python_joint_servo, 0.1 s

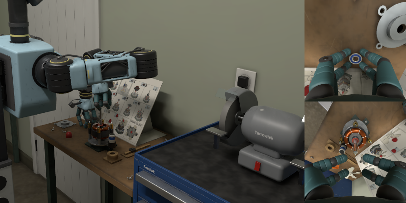R joints 96 27 -98 121 84 -92 49, 369 -61 164, 15 -14 -98, 70 71 0, 28, tips 19 -22 109, 19 22 110, -19 22 109, -19 -22 109. L joints 84 44 -112 106 78 -66 -24, 424 165 15, 0 0 -100, 0 100 0, 18, tips 18 17 131, 19 -17 131, -19 -17 131, -19 17 131. Torso joints 726. Base. Camera -509 -1252 705, 66 68 -32, 73 -68 3
right.servo_j([1.669, 0.469, -1.703, 2.113, 1.460, -1.600, 0.849])
right.gripper.move(0.028)
right.move_thumb(0.019, -0.022, 0.109)
right.move_index(0.019, 0.022, 0.110)
right.move_middle(-0.019, 0.022, 0.109)
right.move_ring(-0.019, -0.022, 0.109)
left.servo_j([1.472, 0.760, -1.956, 1.854, 1.363, -1.161, -0.414])
left.gripper.move(0.018)
left.move_thumb(0.018, 0.017, 0.131)
left.move_index(0.019, -0.017, 0.131)
left.move_middle(-0.019, -0.017, 0.131)
left.move_ring(-0.019, 0.017, 0.131)
torso.move(0.726)
base.move(0.000, 0.000, 0.000)

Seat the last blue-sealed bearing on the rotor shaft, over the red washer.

right.servo_j([1.664, 0.464, -1.703, 2.107, 1.458, -1.601, 0.847])
left.servo_j([1.465, 0.759, -1.959, 1.849, 1.358, -1.150, -0.415])
left.gripper.move(0.020)
left.move_thumb(0.019, 0.018, 0.131)
left.move_ring(-0.019, 0.018, 0.131)
